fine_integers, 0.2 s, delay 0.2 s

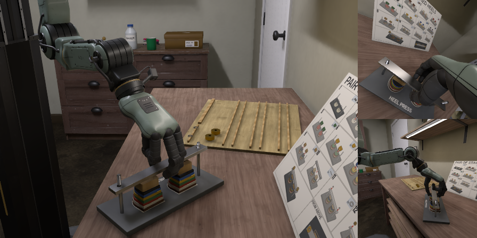R 502 -275 86, 1 1 -100, 85 -52 0, 39, tips 19 27 148, 31 86 150, 8 86 150, -13 49 75. Base. Camera 737 -925 452, -27 90 -35, 96 28 -2
50162,-27452,8608,-27307,-15359,-193,3946,1898,2707,14836,3092,8551,14992,770,8574,14987,-1348,4928,7507,0,0,0

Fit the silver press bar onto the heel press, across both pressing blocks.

50029,-27316,8717,-27313,-15361,-197,3923,1916,2604,14838,3091,8510,14987,851,8502,14984,-1349,4845,7928,1,0,2
